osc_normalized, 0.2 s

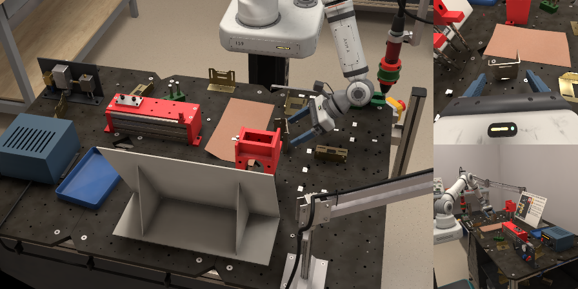R 560 220 64, 20 -76 -61, -97 -26 0, 90. Camera 1741 379 1125, -69 -24 -68, -27 96 -6

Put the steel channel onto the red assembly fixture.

[0.027, -0.077, -0.057, 0.000, 0.000, 0.000, -0.63]
